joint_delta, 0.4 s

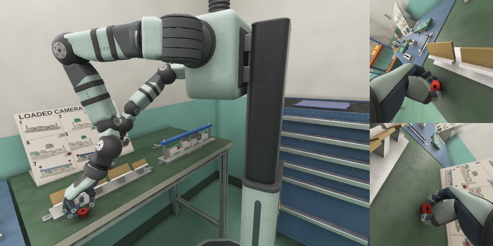R joints 79 -18 44 55 18 8 -54, 498 166 20, 0 0 -100, 67 74 0, 24, tips 12 19 105, 20 55 106, 5 55 105, -8 34 51. L joints 95 18 4 119 42 45 64, 328 378 21, -2 0 -100, -53 -85 1, 24, tips 13 -19 105, 20 -55 105, 6 -56 105, -8 -34 50. Torso joints 817. Base. Camera -166 615 391, 49 -83 -25, -87 -50 -4

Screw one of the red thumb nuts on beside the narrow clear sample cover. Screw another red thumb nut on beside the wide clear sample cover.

R606582484651430446426485t501510498i499495499m500496499r500501498 L585472551560599376647485t500493498i499504499m500503499r500499499 B500500500
